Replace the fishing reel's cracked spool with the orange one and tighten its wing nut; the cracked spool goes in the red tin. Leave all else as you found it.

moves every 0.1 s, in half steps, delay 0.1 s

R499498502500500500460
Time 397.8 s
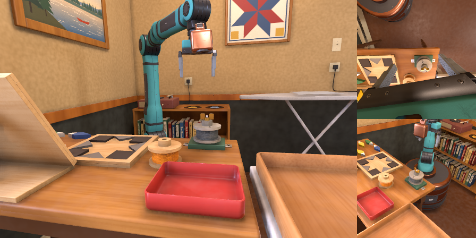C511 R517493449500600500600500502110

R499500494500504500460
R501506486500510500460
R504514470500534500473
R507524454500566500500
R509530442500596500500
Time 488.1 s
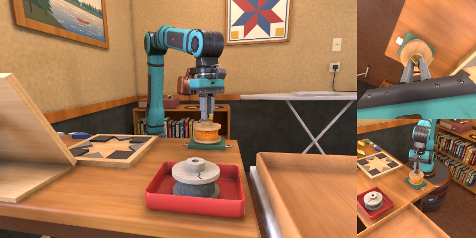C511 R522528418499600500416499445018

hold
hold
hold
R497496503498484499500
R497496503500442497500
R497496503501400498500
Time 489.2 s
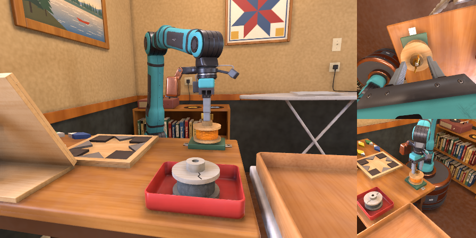C511 R522528418500600500493500400054

R499498502498354499500
R497498503498354499500
R499496502500354500500
R499496502500354500500
R499496502498354499500
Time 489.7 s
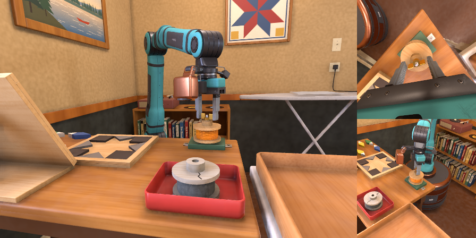C511 R522528418500600501581500441054

R497498503498354499500
R497498503498354499500
R496498502500354500500
R497498500500352500500
R497496500500352500500
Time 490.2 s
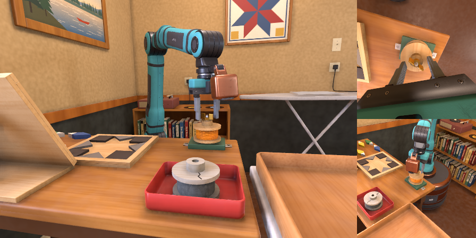C511 R522528418500600500593500537054

R499496502501354498500
R497496503501354498500
R499498502501354498500
R499498502500354500500
R499498502500354500500
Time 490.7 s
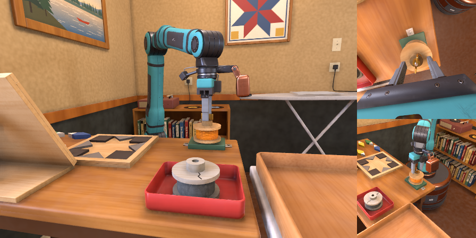C511 R522528418500600501517500598054

R499496502500354500500
R497496503500354500500
R497496500500364500500
R497498500500402500500
R497498500
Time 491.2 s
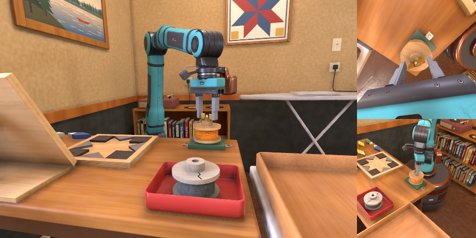C511 R522528418500600500427500569054

R499498502
hold
hold
R499498502500500500460
R499498502500500500460
R497498503500500500460
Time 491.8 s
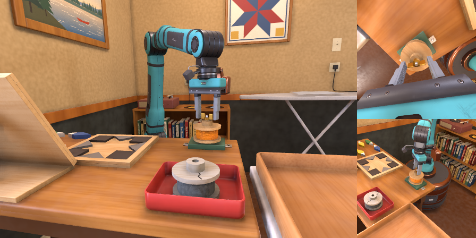C511 R522528418499600500418500557048

R499498502500500500490
R499498502500500500490
R499498502500528500490
R497498503500574500500
R497498503500616500500
R497498503500640500500
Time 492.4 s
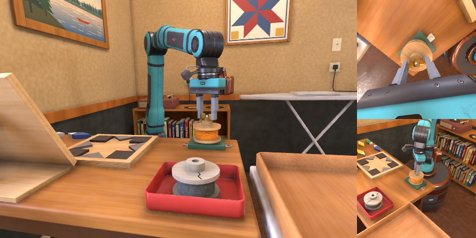C511 R522528418499600500431500573043

R497498503500646500500
R497498503500648500500
R499498502500650500500
R499498502500650500500
R499498502500650500500
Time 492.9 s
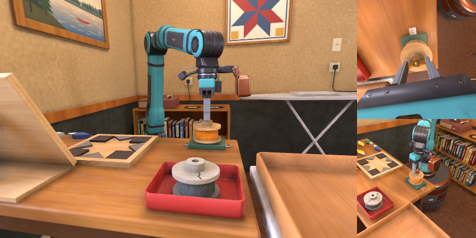C511 R522528418499600501525500597043

R499498502498650499500
R499498502498650499500
R499498502500650500500
R499498502500620500500
R499498502500576500500
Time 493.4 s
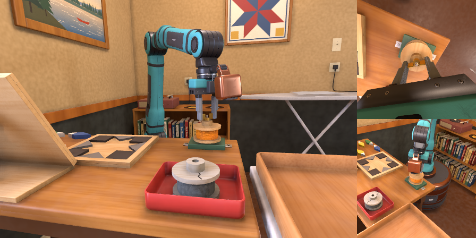C511 R522528418500600501596500529043

hold
R497498503500514500500
hold
hold
hold
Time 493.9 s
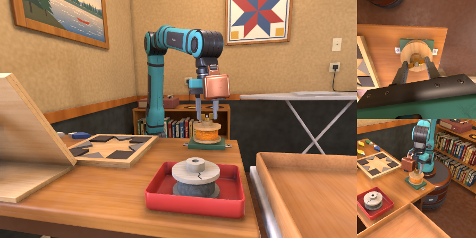C511 R522528418500600501600500506043

R499496502500502500527
hold
hold
R499498502
R497496503
R497486503
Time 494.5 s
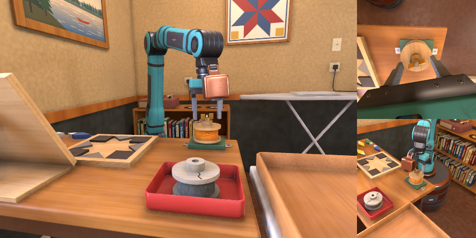C511 R522528418500600501600500506070

R497470503
R499442502
R499418502
R499398502
R499398502
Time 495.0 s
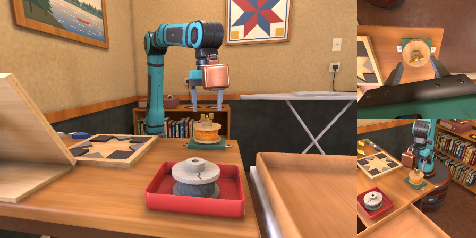C511 R522519418500600501600500505070

R499414502
R499440502
R499466502
hold
hold
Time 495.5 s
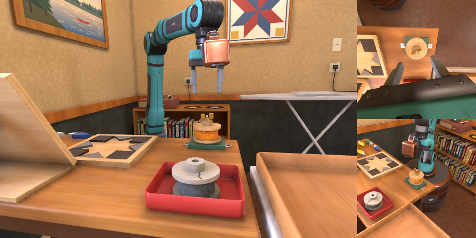C511 R522506418500600501600500506070

hold
hold
hold
hold
hold
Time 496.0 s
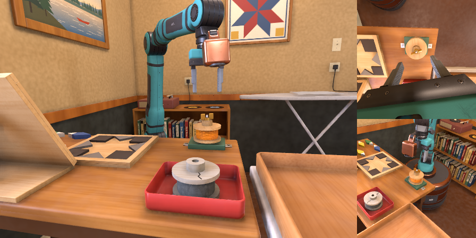C511 R522506418500600501600500506070

hold
hold
hold
hold
hold
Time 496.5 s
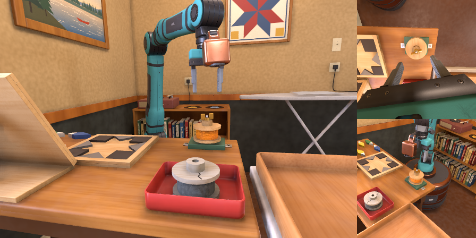C511 R522506418500600501600500506070

done
